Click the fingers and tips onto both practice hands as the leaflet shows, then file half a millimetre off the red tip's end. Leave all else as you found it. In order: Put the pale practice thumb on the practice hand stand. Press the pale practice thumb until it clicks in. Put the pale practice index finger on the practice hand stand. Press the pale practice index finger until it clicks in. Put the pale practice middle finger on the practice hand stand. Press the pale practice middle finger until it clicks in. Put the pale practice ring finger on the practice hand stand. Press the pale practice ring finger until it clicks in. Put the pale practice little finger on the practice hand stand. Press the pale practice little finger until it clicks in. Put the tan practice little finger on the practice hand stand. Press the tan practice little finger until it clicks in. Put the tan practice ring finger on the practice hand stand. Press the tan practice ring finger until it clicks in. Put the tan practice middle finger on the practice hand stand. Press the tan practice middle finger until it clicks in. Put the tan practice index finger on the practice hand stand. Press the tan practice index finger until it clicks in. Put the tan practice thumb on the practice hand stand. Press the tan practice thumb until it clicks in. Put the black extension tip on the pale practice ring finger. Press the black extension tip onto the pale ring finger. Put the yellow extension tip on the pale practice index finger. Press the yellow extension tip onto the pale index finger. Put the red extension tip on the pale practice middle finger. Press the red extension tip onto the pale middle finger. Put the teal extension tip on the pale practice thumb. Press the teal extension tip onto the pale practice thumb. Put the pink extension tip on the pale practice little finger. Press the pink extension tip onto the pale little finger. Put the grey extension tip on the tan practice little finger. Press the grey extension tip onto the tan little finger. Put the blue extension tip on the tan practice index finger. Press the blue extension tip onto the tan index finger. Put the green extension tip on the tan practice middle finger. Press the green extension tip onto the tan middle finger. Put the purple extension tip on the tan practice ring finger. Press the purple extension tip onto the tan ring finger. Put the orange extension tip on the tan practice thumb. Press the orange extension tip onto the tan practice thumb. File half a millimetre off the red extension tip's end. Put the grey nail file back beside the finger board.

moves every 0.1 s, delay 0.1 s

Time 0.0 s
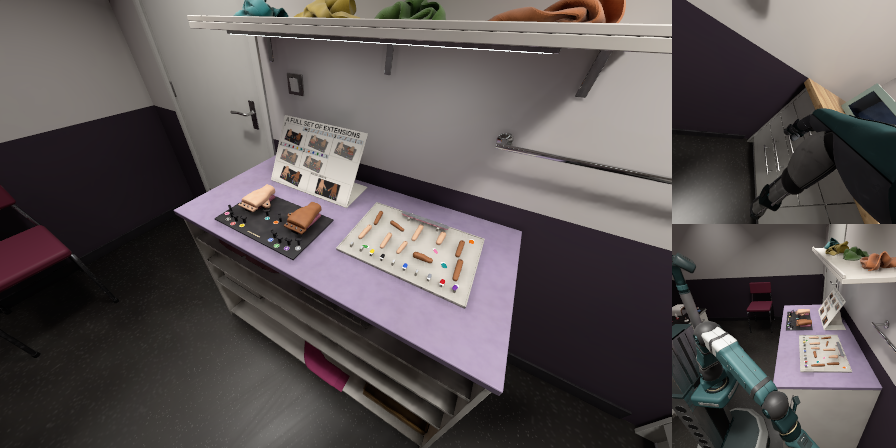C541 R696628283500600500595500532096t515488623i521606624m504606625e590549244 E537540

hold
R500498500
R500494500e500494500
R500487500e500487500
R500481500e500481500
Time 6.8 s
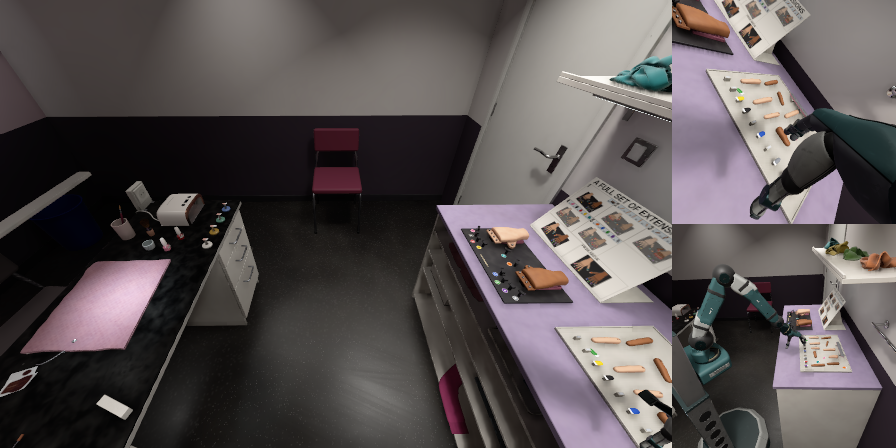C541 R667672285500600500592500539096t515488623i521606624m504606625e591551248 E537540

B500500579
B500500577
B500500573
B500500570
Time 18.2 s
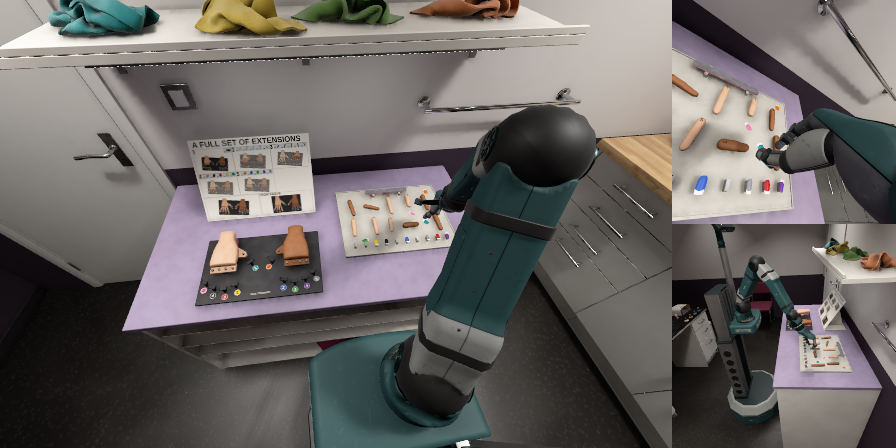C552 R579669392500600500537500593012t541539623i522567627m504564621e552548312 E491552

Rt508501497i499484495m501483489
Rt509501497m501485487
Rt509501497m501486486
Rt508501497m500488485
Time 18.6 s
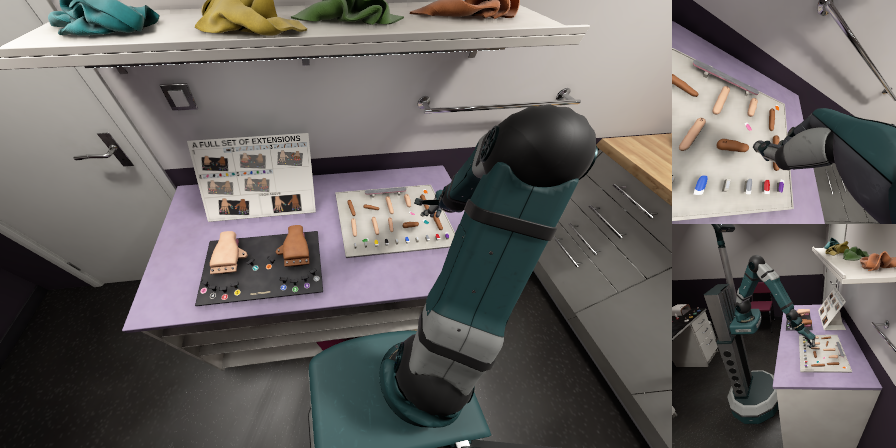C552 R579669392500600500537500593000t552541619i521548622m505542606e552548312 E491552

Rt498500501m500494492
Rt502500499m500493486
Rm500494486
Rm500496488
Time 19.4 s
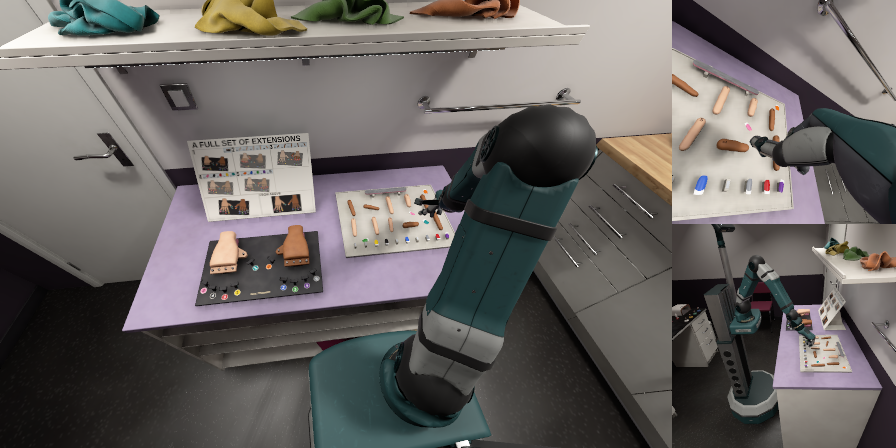C552 R579669392500600500537500593000t558542617i521547621m505531575e552548312 E491552

Rm500503495
Rm500504495
Rm500504495
Rm500504495
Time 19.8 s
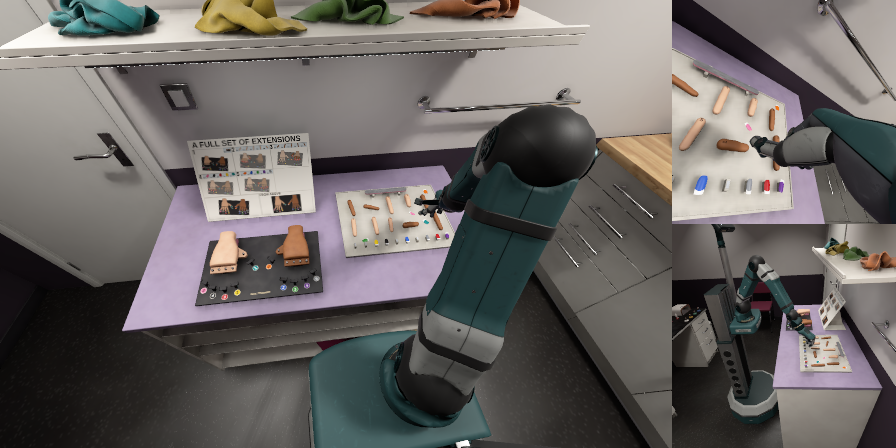C552 R579669392500600500537500593000t558541617i521547621m505535569e552548312 E491552

Rm500504496
R500500501499499500500m500504497
R497499506496495499500
R494498512493490497500
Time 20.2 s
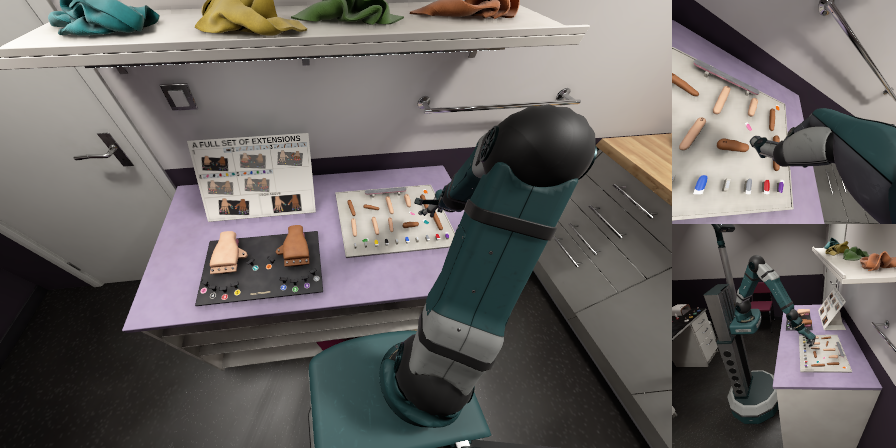C552 R579669393500600497534502594000t558541617i521547621m505540564e552548313 E491552

R490496522487482495500
R486494531482474494500
R483494536479469493500
R481494537479466494500
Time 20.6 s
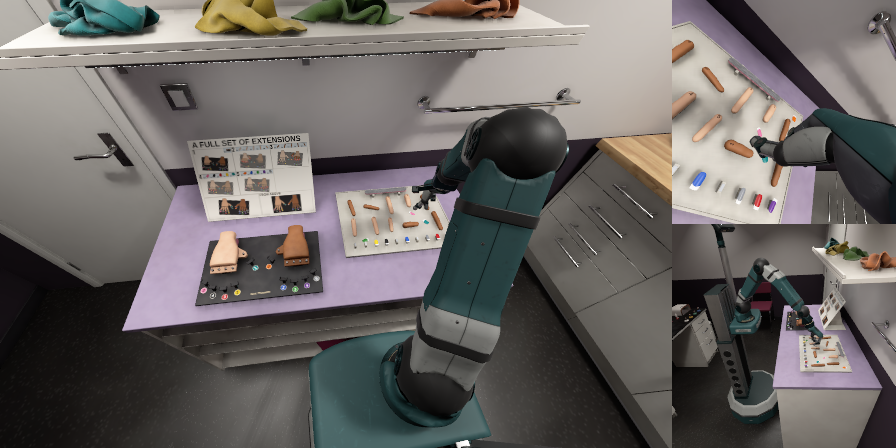C552 R574667404514596476501524597000t558542617i521547621m505541564e551554322 E491552

R481494537480465495500
R481494536480465497500
R482494534481467498500
R484495531483470500500
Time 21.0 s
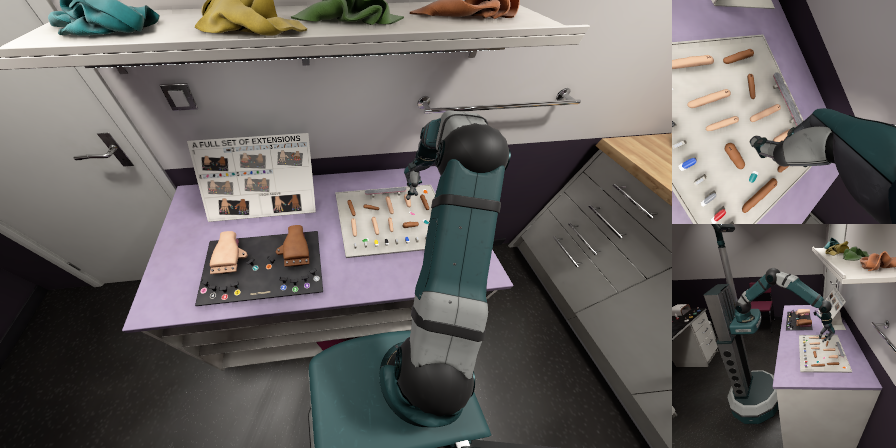C552 R567664418536585461457552574000t558542617i521547621m505541564e548571338 E491552

R488496523487477501500
R493497515492485501500
R497498507496492501500
hold
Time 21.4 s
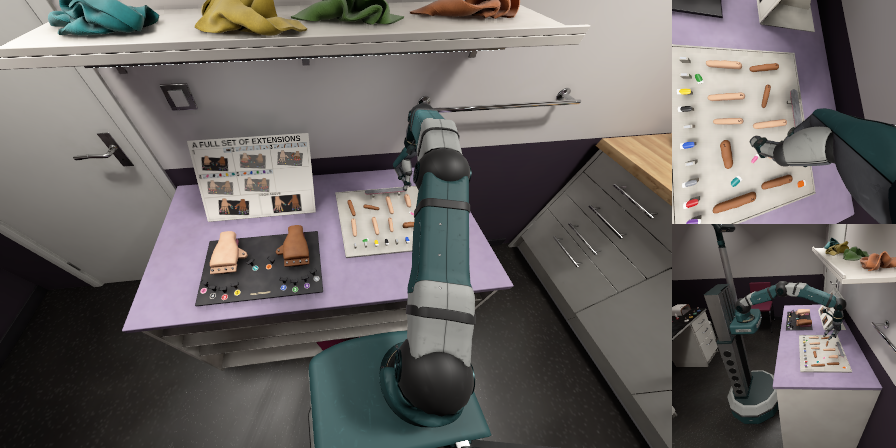C552 R564662426545580460441560554000t558542617i521547621m505541564e547585347 E491552

hold
hold
hold
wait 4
R502501501500506500500
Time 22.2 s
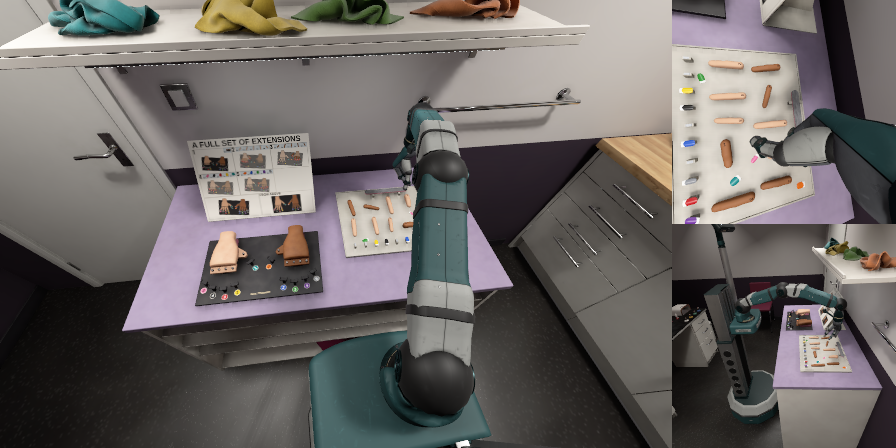C552 R564662426545580460440560553000t558542617i521547621m505541564e547587348 E491552

R505503501500514500500
R508507501500526500500
R510509501500535500500
R511510500500540500500
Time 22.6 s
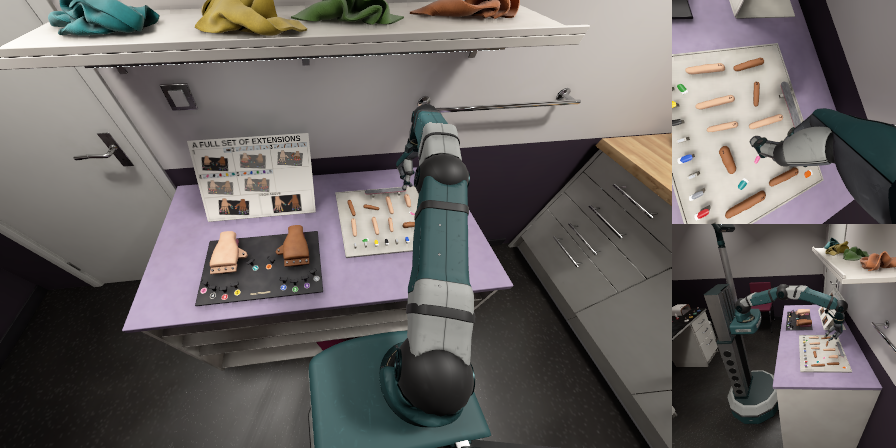C552 R566664426532580449457560567000t558542617i521547621m505541564e549590348 E491552

R512510498501542500500
R511510497501543500500
R509509496500544500500
R506508495500545500500
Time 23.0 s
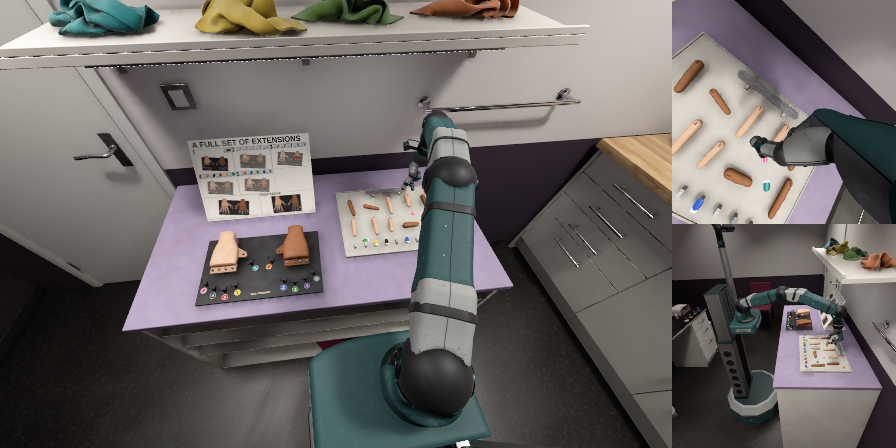C552 R569669424496580440506560580000t558542617i521547621m505541564e553591348 E491552

R504507494500545500500
R503506492500545500500
R501506492500545500500
R499505494501544500500
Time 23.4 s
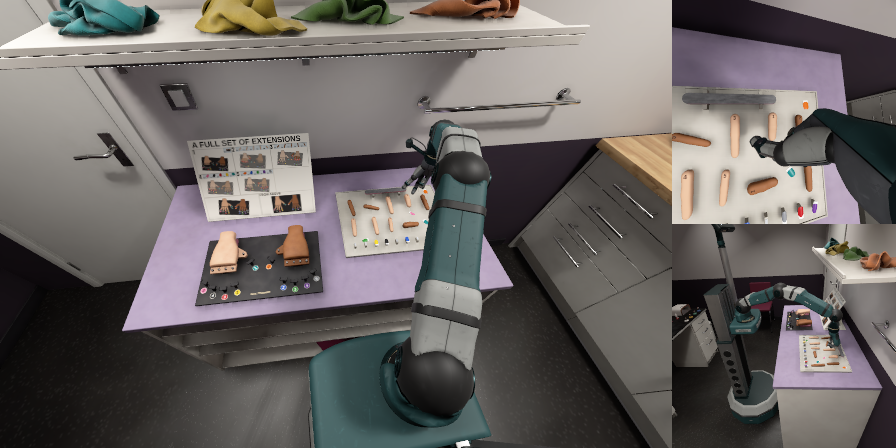C552 R569672422455580459559561553000t558542617i521547621m505541564e556583344 E491552

R498505494501543500500
R496505495500543500500
R495506496500543500500
R494506498500542500500
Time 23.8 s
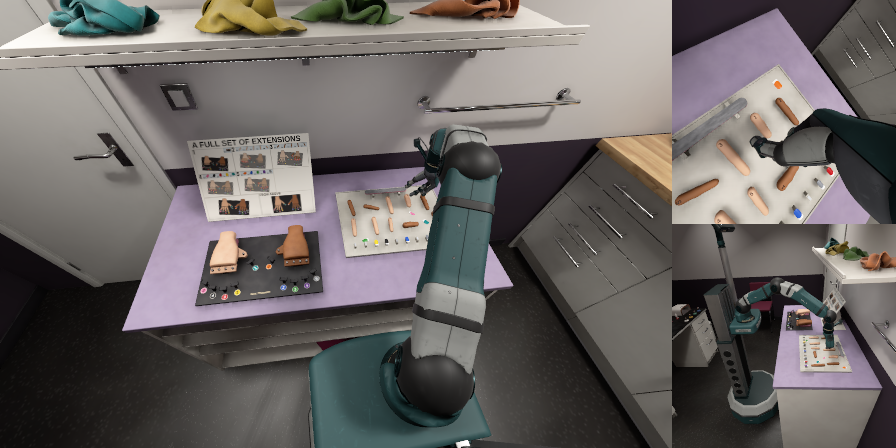C552 R568674421441580490579560514000t558542617i521547621m505541564e555578342 E491552

R494505499500542500500
R493506500500541500500
R493506501500541500500
R493506503500540500500
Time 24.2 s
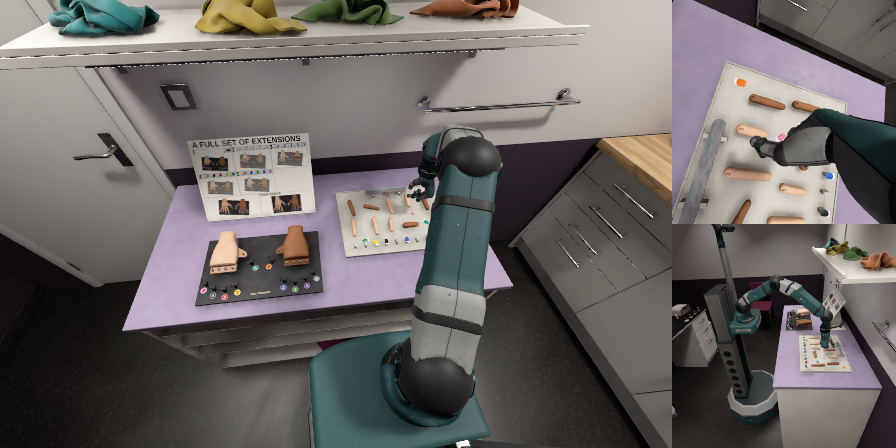C552 R565677422446580527572560466000t558542617i521547621m505541564e553574340 E491552

R493506505499540500500
R494509507499540500500
R496512510500541500500
R499514512500539500500
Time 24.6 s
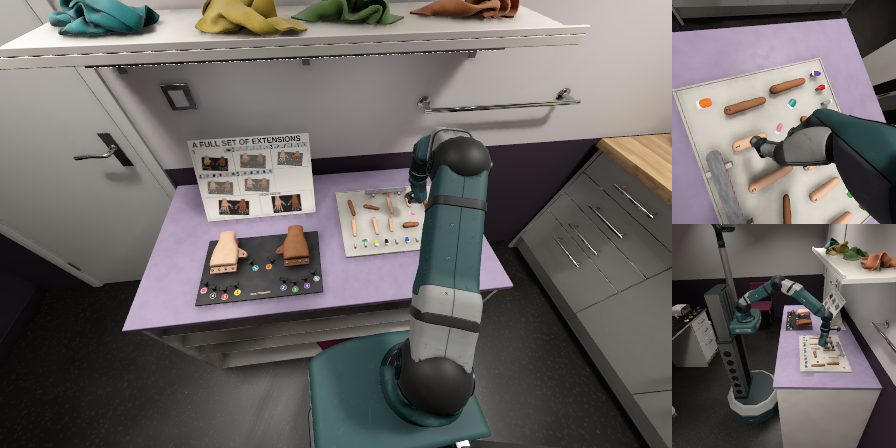C552 R564681426474580554534560428000t558542617i521547621m505541564e549577342 E491552

R500515513500536500500
R501512511500528500500
R501508507500519500500
R500504503501509500500
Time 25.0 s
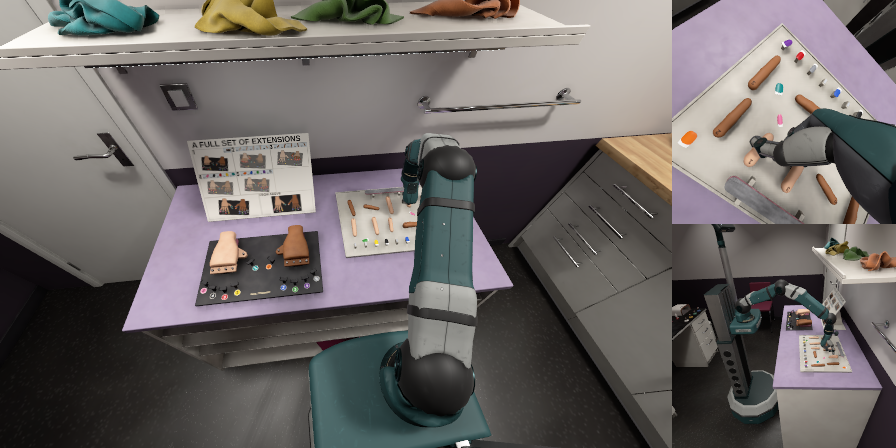C552 R565686431497580560503560420000t558542617i521547621m505541564e548583346 E491552

R500502501
R500499501500500500500
hold
R500500500
